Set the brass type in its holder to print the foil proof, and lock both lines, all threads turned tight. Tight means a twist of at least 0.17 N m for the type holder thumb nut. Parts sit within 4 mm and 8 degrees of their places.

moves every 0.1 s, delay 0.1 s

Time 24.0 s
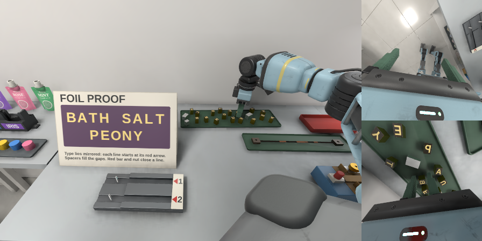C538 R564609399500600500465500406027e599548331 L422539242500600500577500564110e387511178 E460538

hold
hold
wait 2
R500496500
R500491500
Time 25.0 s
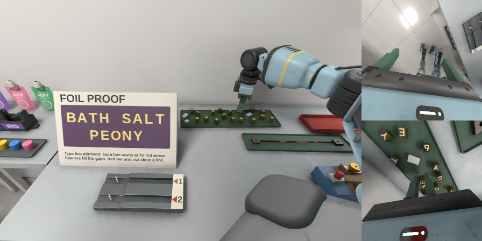C538 R564602398500600500467500405016e600546330 L422539242500600500577500564110e387511178 E460538

R484483473500472500500
R478489464500462500500
R474495460500458500500
R472499458499456500500
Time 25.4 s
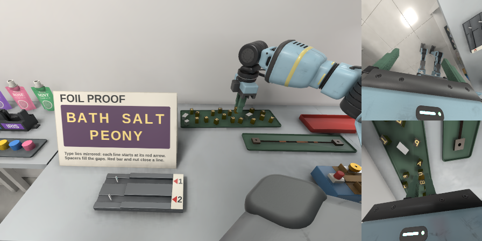C538 R555595384500600501521501402016e607545326 L422539242500600500577500564110e387511178 E460538

R472500458499456500500
R471501459499456500500e504497498
R470500461500456501500
R469500462500455501500
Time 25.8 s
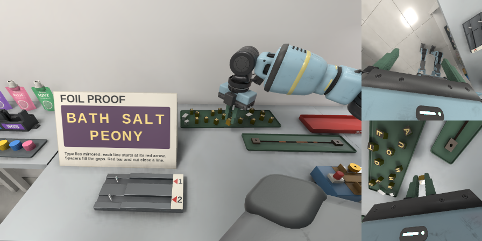C538 R544596368500600501571500430016e608546325 L422539242500600500577500564110e387511178 E460538

R468501462499455500500
R467500462499456500500
R467500463500456500500e485497511
R467500464500456500500e481495512
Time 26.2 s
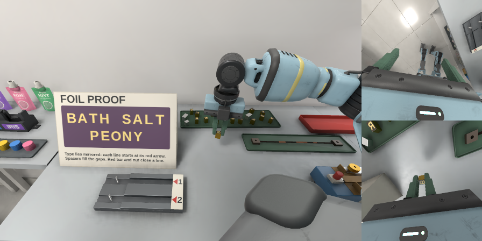C538 R530596352500600500600500490016e605546327 L422539242500600500577500564110e387511178 E460538

R466499465500456500500e475495514
R464500466500456500500
R464501466500456500500
R463501467500456501500
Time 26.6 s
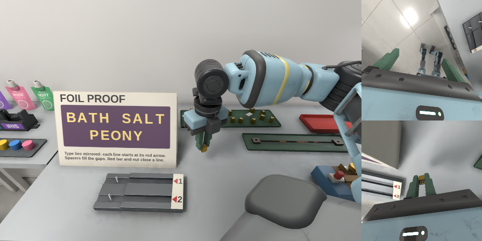C538 R514595334501600501579499561016e591543335 L422539242500600500577500564110e387511178 E460538

R463502468500456501500e461497513
R463504469500457500500e458498512
R464505472500460500500e456498509
R468506476500465500500
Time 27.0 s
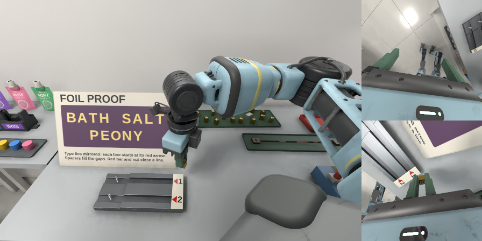C538 R498598321500600500526500597016e572543340 L422539242500600500577500564110e387511178 E460538

R478505484500476501500
R489504491499487500500
R496501497499495500500
hold
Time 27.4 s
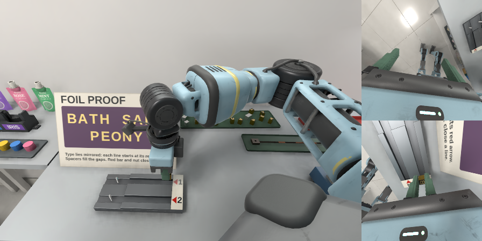C538 R491600316500600500502500600016e564544341 L422540242500600500577500564110e386511178 E460538

hold
R500503501501500500500
R501506501501499500500
R501509500
R500510500
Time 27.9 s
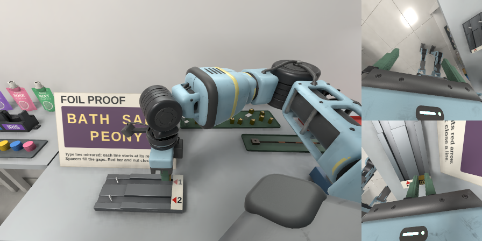C538 R491601317500600500501500600016e565545341 L422540242500600500577500564110e386511178 E460538

R500511500
R501510500
R501507501
R501505501
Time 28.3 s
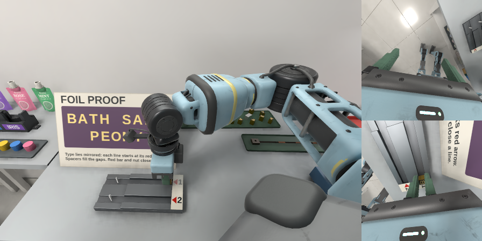C538 R491606317500600500501500600016e565548341 L422540242500600500577500564110e386511178 E460538

R501506501
R502506501
R501504501
hold
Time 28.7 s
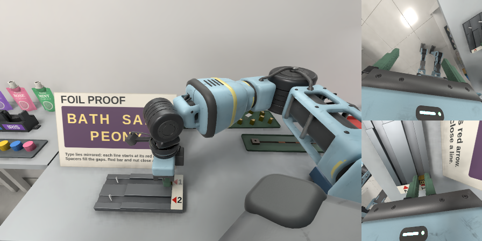C538 R492608317500600500501500600016e565549341 L422540242500600500577500564110e386511178 E460538

hold
R501502501500500500510
hold
R500501500
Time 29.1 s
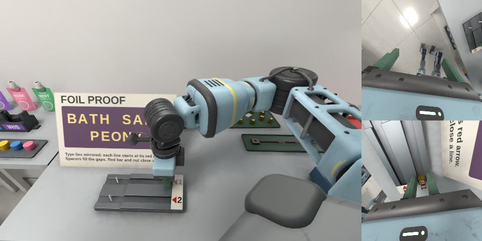C538 R492608317500600500501500600026e565549341 L422540242500600500577500564110e386511178 E460538

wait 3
R500496500
R500490500
R504483502500503500500
R510480505500507500500
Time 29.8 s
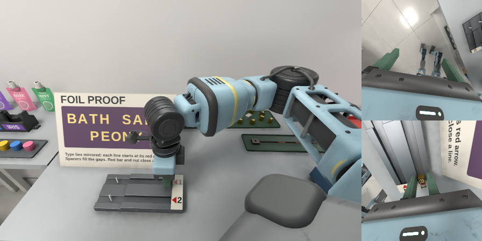C538 R492606317500600500501500600026e566548341 L422540242500600500577500564110e386511178 E460538

R523482515499517500500
R536487524499526500500e544493492
R544494531500533500500e551495487
R546498534500536500500
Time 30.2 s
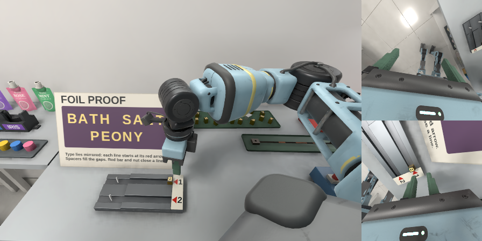C538 R502599323500600500525500597026e578545339 L422540242500600500577499564110e386511178 E460538

R547500536500537500500
R546501537500536499500
R544500539500536499500
R543500540500537500500
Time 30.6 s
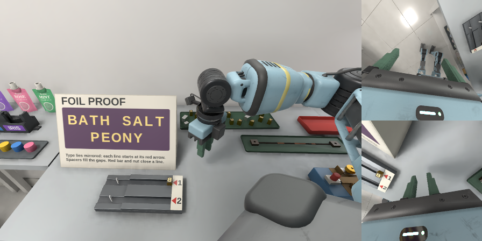C538 R524600341500600500577500564026e602547329 L421542242500600500577500564110e386512178 E460538

R542500542500537500500
R541500543500537500500
R539501544500537500500
R538502545500536499500
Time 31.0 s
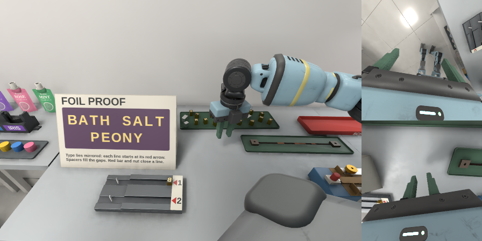C538 R542600359499600500599501513026e611547323 L421541242500600500577500564110e386512178 E460538

R536504546500536499500
R534507547500536500500
R531510545501534500500
R527510540501529499500
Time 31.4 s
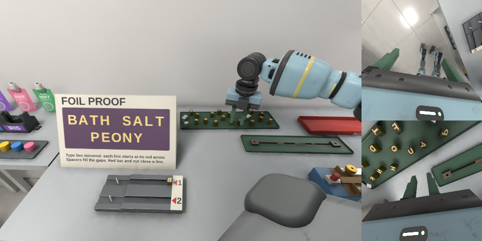C538 R555602377500600499594500465026e611547323 L421541242500600500577500564110e386512178 E460538

R517508527500520499500
R508506515501510500500
R502503506501504500500
hold
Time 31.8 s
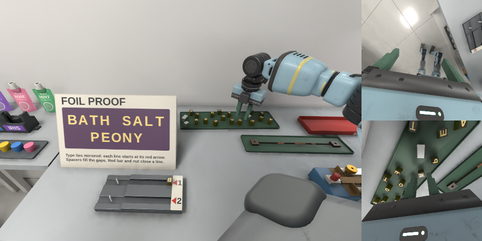C538 R564606390500600500577500437026e607548326 L421542242500600500577500564110e386512178 E460538

hold
hold
R500505500500498500500e501507500 Le501504502
R500511500500497500500
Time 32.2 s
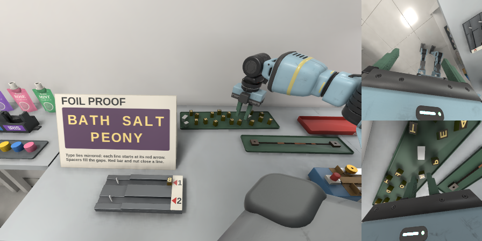C538 R564606390500600500577500436026e607549326 L422541242500600500577500564110e386512178 E460538

R500512500
R500510501
R500509500
R500506500
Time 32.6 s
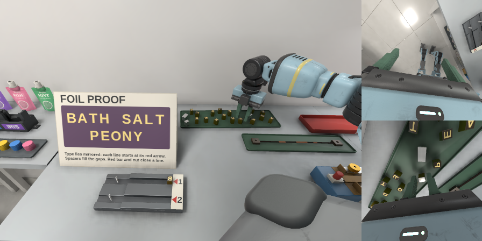C538 R564609390500600500579500438026e607549325 L422539242500600500577500564110e387511178 E460538

hold
hold
R500500500500500500474
hold
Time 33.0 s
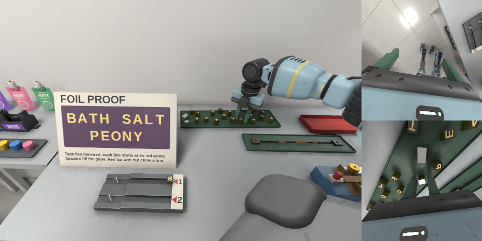C538 R564610390500600500579500438026e607549325 L422539242500600500577500564110e387511178 E460538

hold
hold
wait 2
R500496500
R500492500
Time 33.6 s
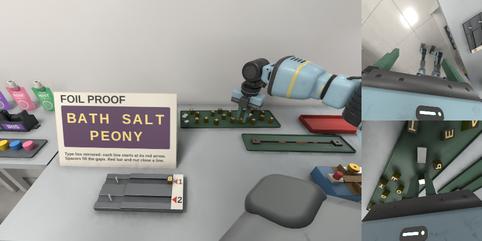C538 R564610390500600500579500438016e607549325 L422539242500600500577500564110e387511178 E460538

R500486500
R498482498500499500500
R493480492500494500500
R485481485500487500500
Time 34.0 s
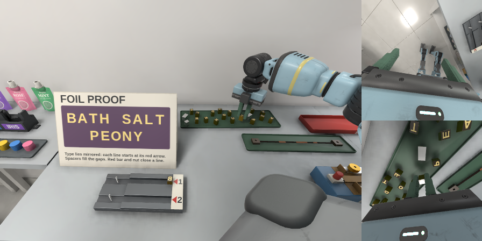C538 R564603389500600500580500440016e608548325 L422539242500600500577500564110e387511178 E460538

R475484473500478500500
R467490462500470500500
R464495457500466500500
R462499455499465500500
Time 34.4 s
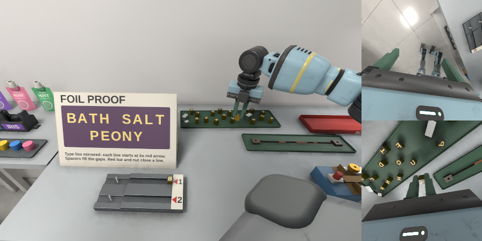C538 R554598378500600501594500466016e610547324 L422539242500600500577500564110e387511178 E460538

R461500455499465500500
R461500455499465500500
R461501456499465500500e487499510
R460501456500465501500e482498512
